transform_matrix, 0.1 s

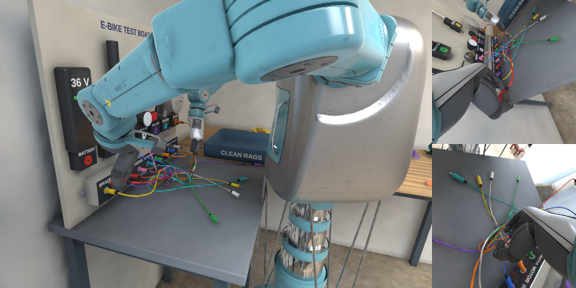R 407 -233 96, 18 -29 -94, -13 94 -31, 12, tips 17 28 106, 17 66 108, 6 43 74. L 484 251 178, 23 4 -97, -14 99 1, 1, tips 19 -35 106, 19 -57 107, 6 -46 62. Base. Camera 254 706 429, 7 -95 -30, -100 -8 4
right matrix: -0.976 -0.130 0.176 0.407 -0.177 0.942 -0.286 -0.233 -0.129 -0.311 -0.942 0.096; gripper: 0.012; thumb: 0.017 0.028 0.106; index: 0.017 0.066 0.108; middle: 0.006 0.043 0.074
left matrix: -0.963 -0.137 0.232 0.484 -0.131 0.991 0.041 0.251 -0.236 0.009 -0.972 0.178; gripper: 0.001; thumb: 0.019 -0.035 0.106; index: 0.019 -0.057 0.107; middle: 0.006 -0.046 0.062
base: 0.000 0.000 0.000

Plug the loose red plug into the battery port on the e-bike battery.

right matrix: -0.976 -0.130 0.176 0.407 -0.177 0.942 -0.287 -0.233 -0.129 -0.311 -0.942 0.096; gripper: 0.013; thumb: 0.018 0.028 0.107; index: 0.017 0.067 0.107; middle: 0.006 0.044 0.073
left matrix: -0.973 -0.015 0.229 0.493 -0.014 1.000 0.007 0.261 -0.229 0.004 -0.973 0.184; gripper: 0.000; thumb: 0.018 -0.043 0.102; index: 0.021 -0.047 0.101; middle: 0.006 -0.045 0.063
